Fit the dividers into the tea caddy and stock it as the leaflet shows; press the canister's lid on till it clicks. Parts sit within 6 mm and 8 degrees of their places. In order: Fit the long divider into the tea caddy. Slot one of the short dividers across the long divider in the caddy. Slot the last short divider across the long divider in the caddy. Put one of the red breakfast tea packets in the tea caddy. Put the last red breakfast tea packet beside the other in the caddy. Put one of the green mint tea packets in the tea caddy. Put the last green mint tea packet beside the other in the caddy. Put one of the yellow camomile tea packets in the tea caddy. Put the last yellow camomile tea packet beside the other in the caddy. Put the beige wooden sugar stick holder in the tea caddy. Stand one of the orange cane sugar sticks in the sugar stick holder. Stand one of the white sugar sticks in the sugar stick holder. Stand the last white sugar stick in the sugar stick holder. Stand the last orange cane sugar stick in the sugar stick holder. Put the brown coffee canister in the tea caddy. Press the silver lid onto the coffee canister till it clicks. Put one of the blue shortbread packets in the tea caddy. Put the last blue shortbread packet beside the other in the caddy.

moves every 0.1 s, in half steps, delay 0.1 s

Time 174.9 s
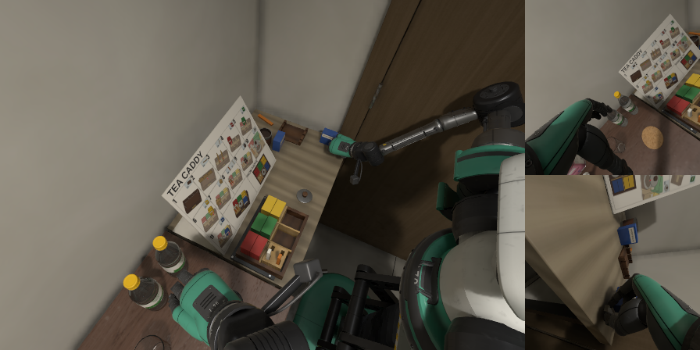C556 R585709423523580556409497541002t514534624i516558626m507544566r491540558l479540553e660614386 L487623268499600500576501435096t515512623i521394624m504394625r487393622l472396602e513631189

R502500500t502509498i502490497m500501498r499501499l500501499
hold
R502498500t501508498i501491497r499501499l500501499
R502490498498500500500i501490497r500502499
R502472498494496501500t501506498i501493498r500502500
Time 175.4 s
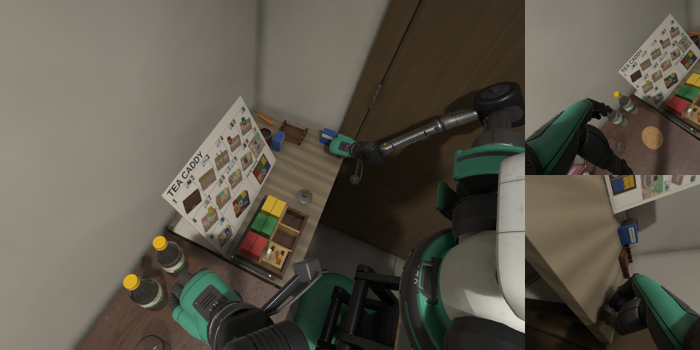C556 R585708423523580556409498541003t515534624i516558626m507545563r490541557l478541551e661614385 L487623268500600500576501435096t515512623i521394624m504394625r487393622l472396602e513631189

R502452498489490504500t501504499i501494499m500500502r500501501l500500501
R506432499482482506500t501505498i501494498m500499503r500499503l500499502
R511420498478478507500m500499503l501499503
R509414496478476507500t500506498m500499503r500499502e545448452
R505418495478476506500t501508498i501494498m500500501e524432464
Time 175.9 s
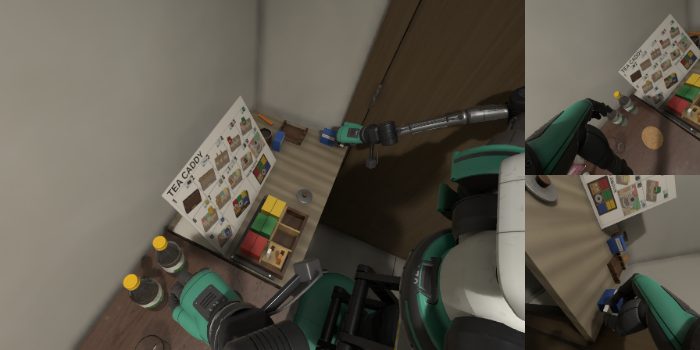C556 R586693422512588546404499528003t515533624i516558626m507544566r490542559l479540554e672607376 L488623268499600500576501435096t515512623i521394624m504394625r487393622l472396602e513631189

R499432494480478506500i501493498e500424480
R494448490481482504500t501509498i501492498m500501498r500501499l500500499e485426493
R490456488481484502500t501510497i502490497r500501498l500501498e482440496
R484458480481482502500t500507498i501492497m500500498e493472494
R474458468477478501500t500505499i501494498e505506497
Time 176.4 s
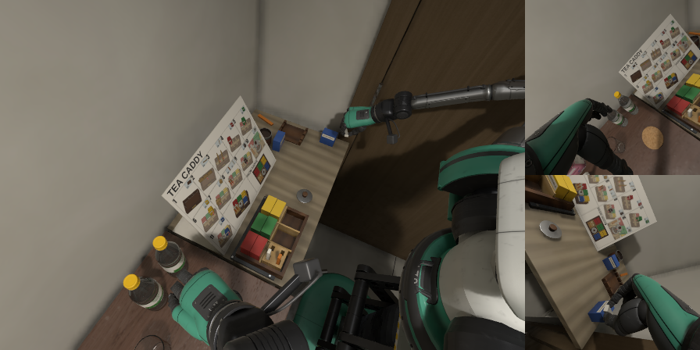C556 R585677419502595532401499510003t515534624i516558626m507545566r490542558l478541553e673589371 L487623268499600500576501435096t515512623i521394624m504394625r487393622l472396602e513631189

R463460455473474502500t500504499m500500501r500499501l500499501e503524507
R455466445471470500500t501506499m500500502e493530521 Le501494494
R448476438472470498500t501508498i501494498
R441484434472472498500t501509498i501493498
R436492429470474496500t501507498m500500499r500501500
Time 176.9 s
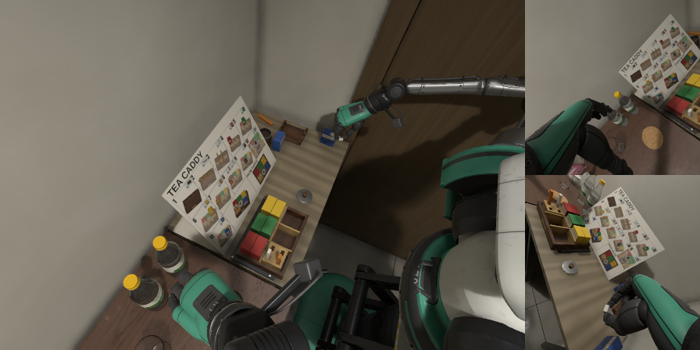C556 R573668404498600508401499486003t515533624i516558626m507544567r490541559l478540553e672594374 L487623268499600500576501435096t515512623i521394624m504394625r487393622l472396602e513631189

R431496424473474494500t501505499i501494499m500499500
R429500421473472492500r500500501l501500501
R430500419473472490500m500500501
R432500418475474491500t501506498
R434500416476474489500
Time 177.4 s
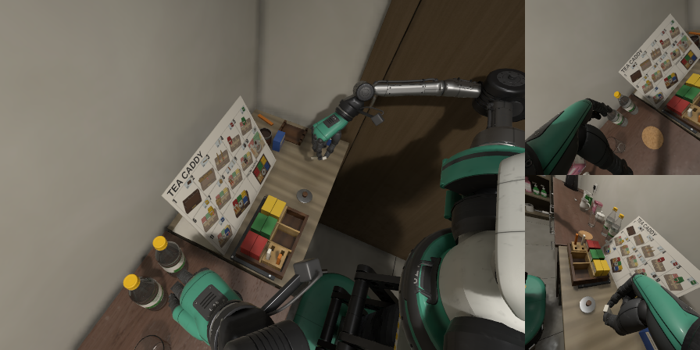C556 R555668382506598483408499461003t515533625i516558627m507544567r490542560l479540554e656606387 L487623268499600500576501435096t515512623i521394624m504394625r487393622l472396602e513631189

R435502414476474489500
R435502414476474487500
R435500412477474485500
R436500410477472485500e385550504
R438502407479472485500
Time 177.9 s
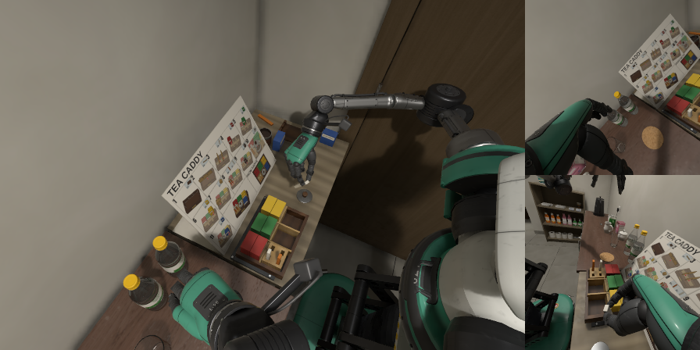C556 R540668360523591467419499442003t515534624i516558627m507544567r490541560l479540554e630623395 L487623268499600500576501435096t515512623i521394624m504394625r487393622l472396602e513631189

R441502405481474484500
R441504405481474482500
R442504408482474480500
R444506410482474480500
R447510415484474480500t501507498i500493497e386516432
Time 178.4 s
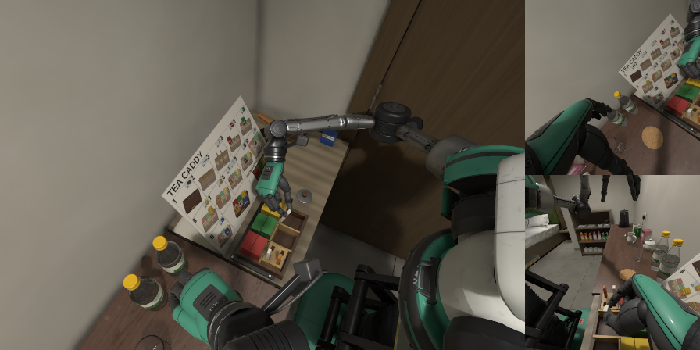C556 R523668333550576460438499422003t515534624i516558627m507544567r490541560l479540554e597634388 L487623268499600500576501435096t515512623i521394624m504394625r487393622l472396602e513631189

R456518429486474481500t501508498i501492497m500500499r500500499l500500499
R470524450488478481500t501509498l500501499
R486530470491484484500t501510497i501491497m500500498r499501498l500501498
R494526489496490491500m500500497r499501498
R500518498t501508498i501492498r500501498l500501498
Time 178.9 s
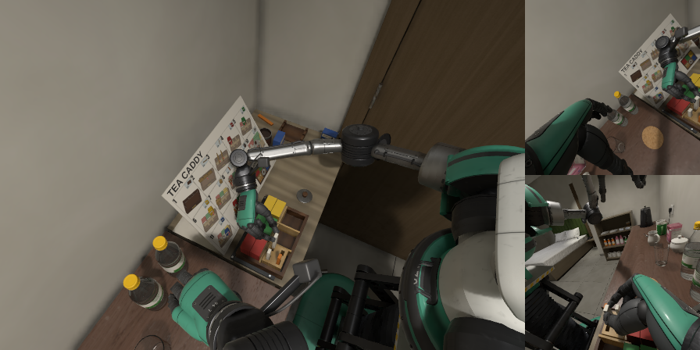C556 R515674319570561464455499411002t515534624i516558626m507544566r490542558l478541553e573638370 L487623268500600500576501435096t515512623i521394624m504394625r487393622l472396602e513631189

R502508500500498500500t501505499i501494499m500500499r500500499l501500500
Rm500500502r500499501l500499501
R500500500i501494498r500499502l500499502
Rm500500503
hold
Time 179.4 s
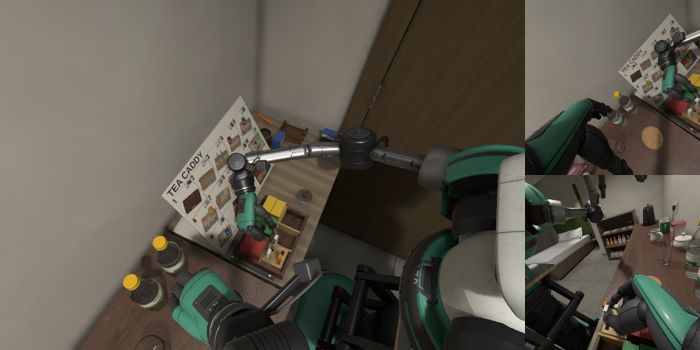C556 R515675319571561465456499410003t515533625i516558627m507544566r490542558l478541553e571639368 L487623268499600500576501435096t515512623i521394624m504394625r487393622l472396602e513631189

hold
R500500500
R496502499
R494506499
R492508498
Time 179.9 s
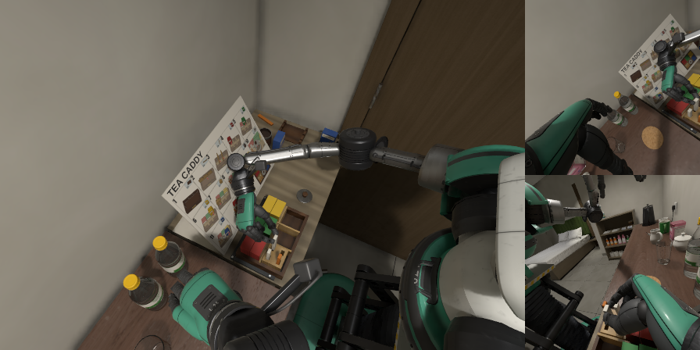C556 R515676319571561465456499410003t515533625i516558626m507544567r490541559l478541554e571639367 L487623268499600500576501435096t515512623i521394624m504394625r487393622l472396602e513631188

R494508499
R498506500
R500506500
R500508500
R500508500
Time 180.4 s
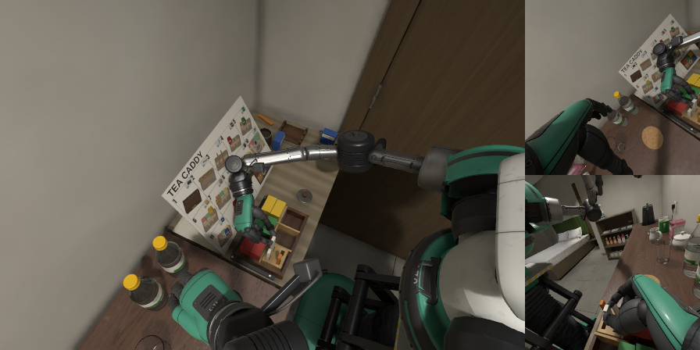C556 R514678319571561465456499410003t515533625i516558626m507544567r490541559l478541554e570639365 L487623268499600500576501435096t515512623i521394624m504394625r487393622l472396602e513631188

R500510500
R500510500
R500510500
R500510500
R500512500
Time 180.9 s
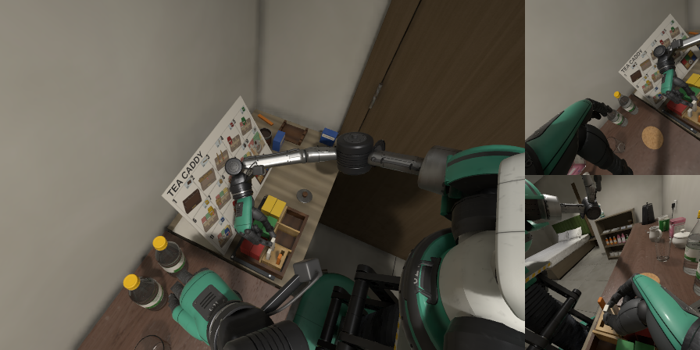C556 R514681319571561465456499410003t515533625i516558626m507544567r490541559l478541554e569640364 L487623268500600500576501435096t515512623i521394624m504394625r487393622l472396602e513631189

R500512500
R500510500
R502508500
hold
R500502500
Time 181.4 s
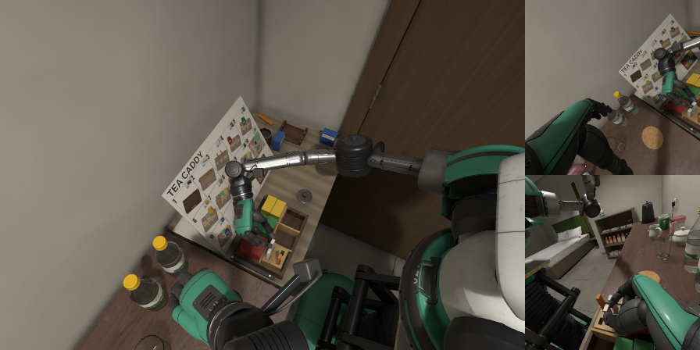C556 R514684319571561465456499410003t515533625i516558626m507544567r490541559l478541554e569641363 L487623268500600500576501435096t515512623i521394624m504394625r487393622l472396602e513631189

hold
hold
hold
Rt500503499i501497499r500500501
Rt499500500i500499500r500500499
Rt500499500i500501500r500500499
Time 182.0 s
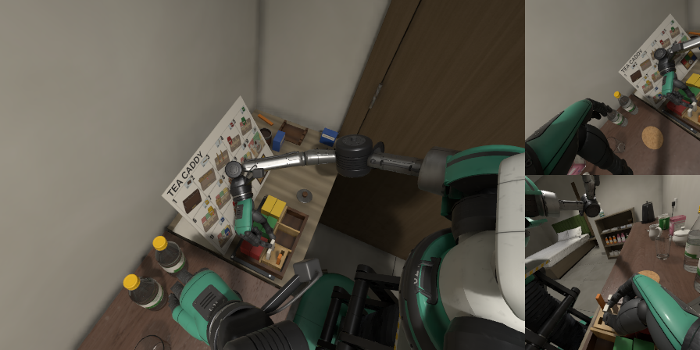C556 R514684319571561465456499410004t515533625i516559626m507544567r490541560l478541554e569641363 L487623268500600500576501435096t515512623i521394624m504394625r487393622l472396602e513631189

Rt500498500i499502500r500500499
Rt500498500i499502500
Rt500497500i499503500
Rt500498500i499504500m500500501r500500502l500500501
Rt500500499m500500502r500499504l501499503
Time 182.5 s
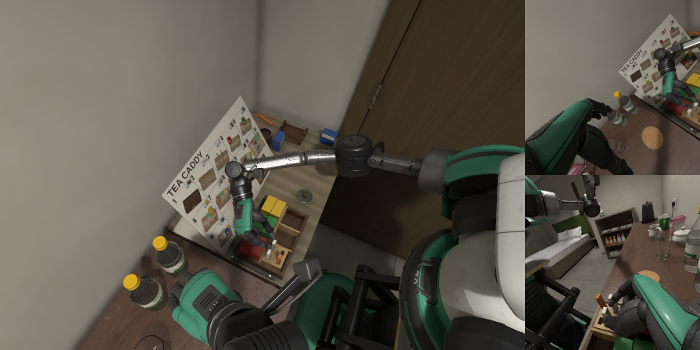C556 R513684319571561465456499410008t515530625i515561626m507544568r490541559l478541554e569641363 L487623268500600500576501435096t515512623i521394624m504394625r487393622l472396602e513631189

Ri500501499r500499504l501499504
Rt500501500m499500502r500499504l501499503
R500490498m499500502r500500502l500500502
R500472500m500500502r500500502
R500454500m500500502r500500502l500500501
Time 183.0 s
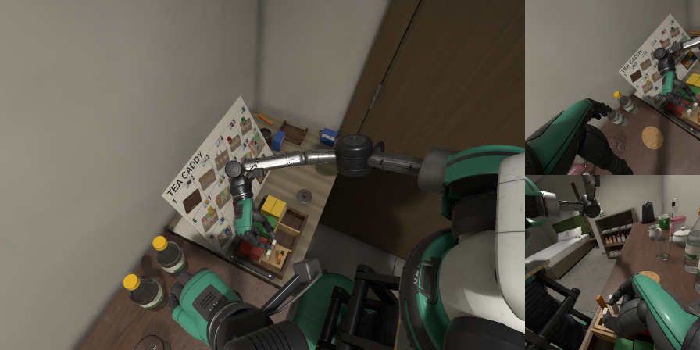C556 R514682318571561465456499410008t515530624i515563625m506544571r490540564l479539558e569641363 L487623268500600500576501435096t515512623i521394624m504394625r487393622l472396602e513631189

R502442500m500500502l500500501e504476521
R502442500
R500456502m500500502
R500474500
Rm500499501
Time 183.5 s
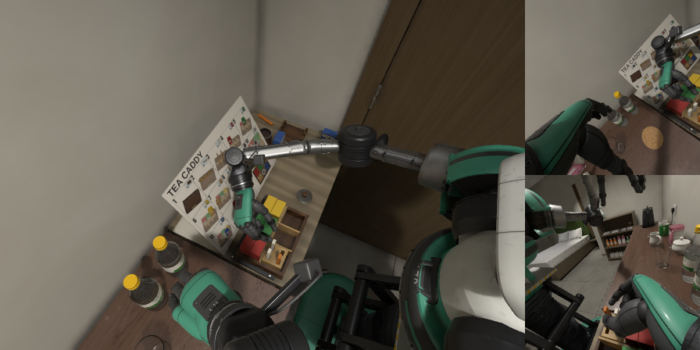C556 R514670319571561465456499410008t515530625i515563625m506544573r490540566l478539559e570636368 L487623268499600500576501435096t515512623i521394624m504394625r487393622l472396602e513631189

hold
hold
hold
R500498500 L500500500
Re499502504 L500504500e498508502
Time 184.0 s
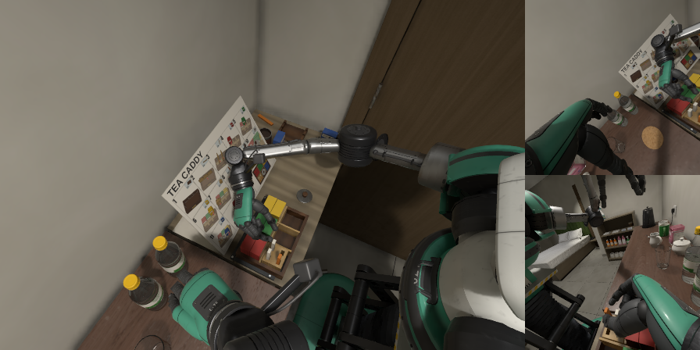C556 R514669319571561465456499410008t515530625i515563625m506543574r490540566l478539559e570636368 L487623268500600500576501435096t515512623i521394624m504394625r487393622l472396602e513631188

R500496500e500506508 L500512500e497514503
Re500514510 L500518500e495522503
Re499518512 L500522500e495524503
Re499522514 L500528500e493530503
Re499524516 L500532500e491534502
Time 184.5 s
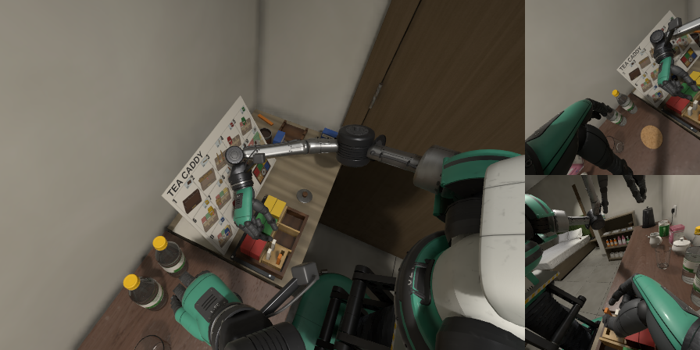C556 R514669319571561465456499410008t515530625i515563625m506543574r490540566l478539559e570639370 L487628268500600500576501435096t515512623i521394624m504394625r487393622l472396602e513635189

R500496500e498528518 L500534500e491538504
Re496530518 L500536500e489542506
Re496532518 L500540500e489544504
Re494532517 L500542500e489544504
Re494532517 L500542500e489544504
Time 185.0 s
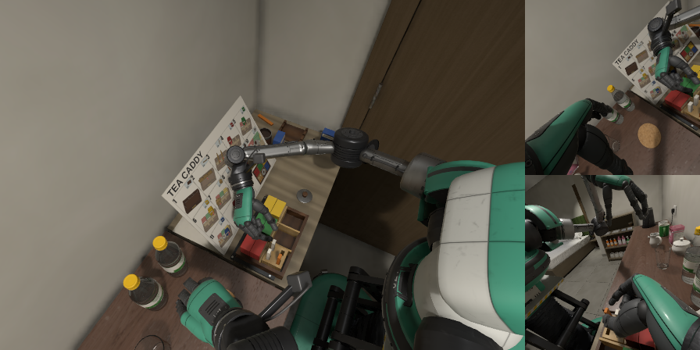C556 R514669319571561465456499410008t515530625i515563625m506543574r490540566l478539559e569647375 L487638268499600500576501435096t515512623i521394624m504394625r487393622l472396602e511646189

Re492532517 L500540500e487542503
Re492534517 L500540500e487544503
Re491536514 L500538500e485544505
R500498500e489534514 L500534498e484542507
Re489532514 L502532498e484538507
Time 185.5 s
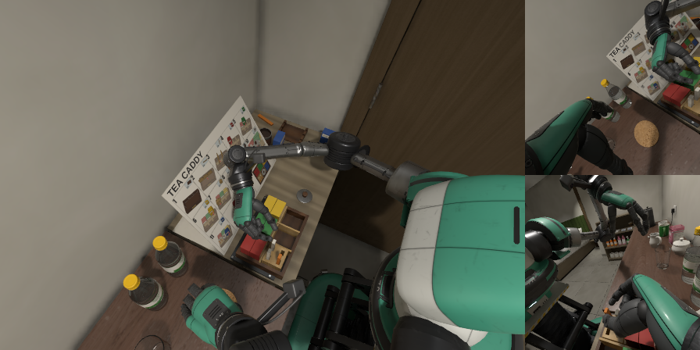C556 R514669319571561465456499410008t515530625i515563625m506543574r490540566l478539559e567656379 L487650269499600500576501435096t515512623i521394624m504394625r487393622l472396602e508658190

R500500500e492526510 L502528498e487532505
Re492522508 L502522500e491524502
Re495516505 L502516500e494518501
R502502500e495514503 L502514498e496514501
Re498508502 Le496506499
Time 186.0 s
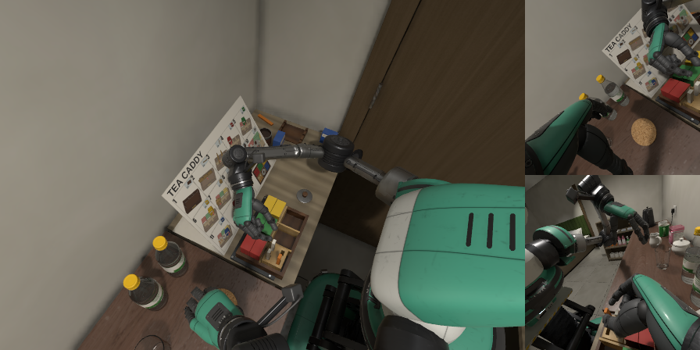C556 R514669319571561465456499410008t515530625i515563625m506543574r490540566l478539559e565663382 L487656268499600501576501435096t515512623i521394624m504394625r487393622l472396602e504667191

R500502500
hold
hold
hold
hold
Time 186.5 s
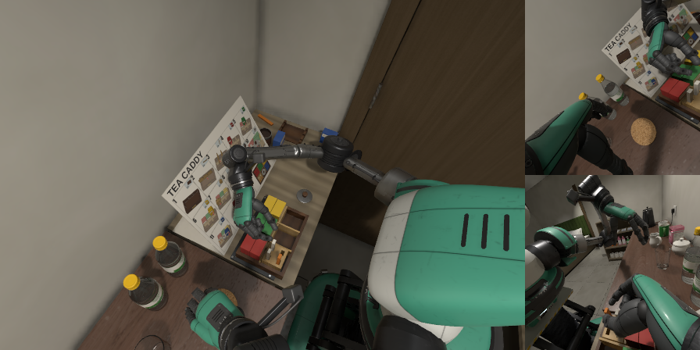C556 R514669319571561465456499410008t515530625i515563625m506543574r490540566l478539559e565663382 L487657268499600501576501435096t515512623i521394624m504394625r487393622l472396602e504667191

R500494502502506502500t500496500i500504500
R501486504505512507500t500490500i500510500
R507484516506520511500t500485500i500515500
R510490529509526514500t500483500i500517500
R515498552511530515500t500482500i500518500
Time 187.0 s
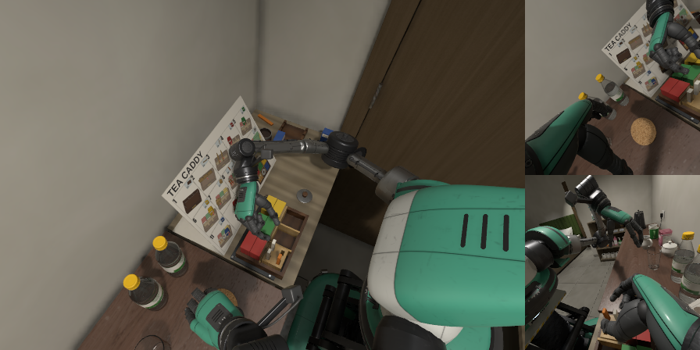C556 R514666321563567459446499416025t515519625i515575625m506543574r490540566l478539559e569662386 L487657268500600501576501435096t515512623i521394624m504394625r487393622l472396602e504667191

R523506573513532515500t500482500i500518500
R528512586513532515500t500482500i500514501
R531514593515532516500t500487500i500512500e604486539
R530516599515532514500t500492499i500507499e606480531
R531518601516532512500e604480522
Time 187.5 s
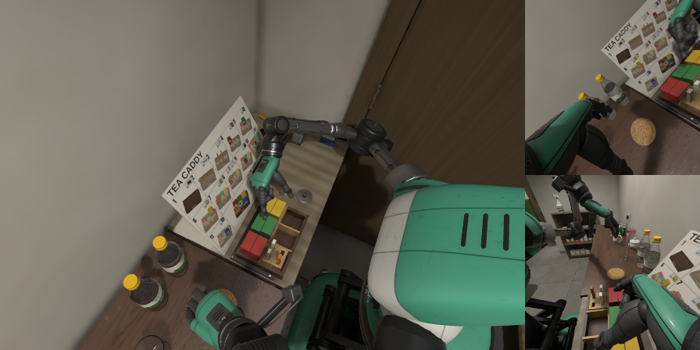C556 R519669342538580454424499435063t515494625i515600626m506543574r490540566l478539559e592660398 L487657268500600501576501435096t515512623i521394624m504394625r487393622l472396602e504667191

R533520603518532510500e599480513
R531520603518532510500
R527518602518532510500
R525520602519532508500
R521520601521532507500
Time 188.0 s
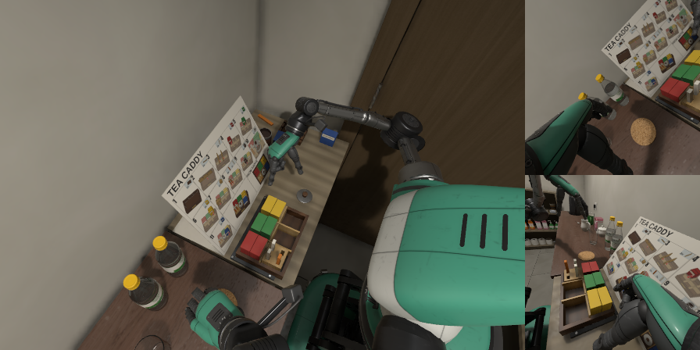C556 R526675370516590459408499462065t515492624i515599626m506543574r490540566l478539559e619655401 L487657268500600501576501435096t515512623i521394624m504394625r487393622l472396602e504668191

R515518601521532505500
R511518601520532504500
R507518600520532502500
R503518599522532501500
R497516598522532501500
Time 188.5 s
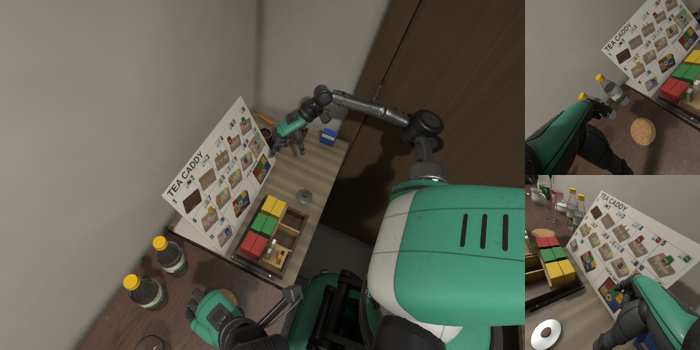C556 R529680398502596474400500491065t515492624i515599626m506543574r490540566l478539559e632650398 L487657268500600501576501435096t515512623i521394624m504394625r487393622l472396602e504668191

R491516598522532501500
R487516597521532498500
R483516597521534496500
R479518596521534496500
R477518595521532496500
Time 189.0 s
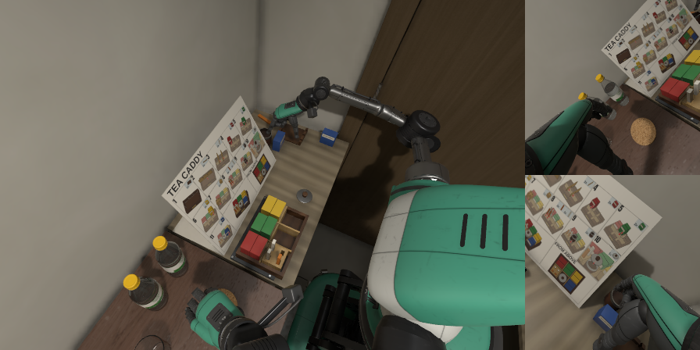C556 R526685426498600493402500521065t515492624i515599626m506543574r490540566l478539559e630651399 L487657268500600500576501435096t515512623i521394624m504394625r487393622l472396602e504668191

R476518593522532494500e453512508
R474520593520534492500e443510508
R470522592521534490500
R468530589521532490500
R467534585521532490500
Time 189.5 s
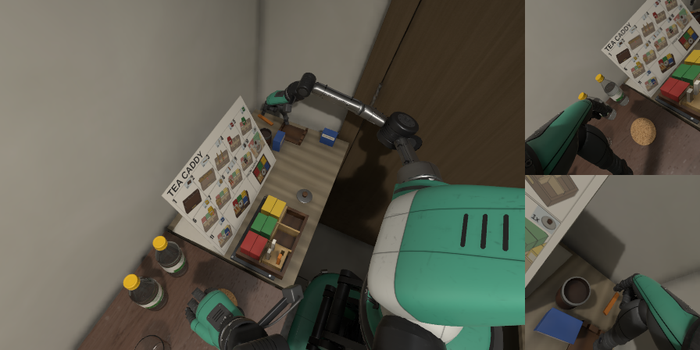C556 R520690452506599510413500550065t515492624i515599626m506543574r490540566l478539559e616655401 L487657268499600500576501435096t515512623i521394624m504394625r487393622l472396602e504668191

R464544570519530490500
R464552554515526489500
R472546533510518492500
R483534515507508497500
R493518505
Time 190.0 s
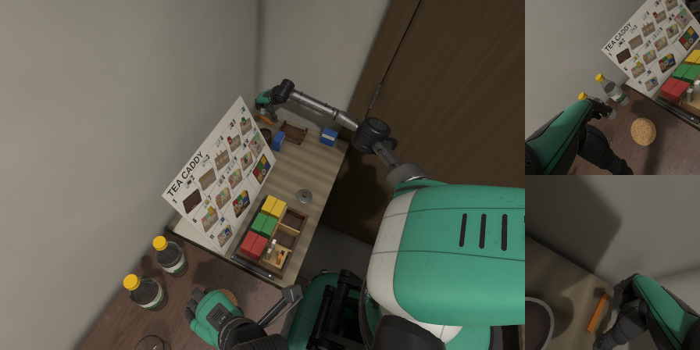C556 R514701468517597518426500567065t515492624i515599626m506543574r490540566l478539559e596659399 L487657268500600500576501435096t515512623i521394624m504394625r487393622l472396602e504668191

hold
hold
hold
hold
R500498498500502500500
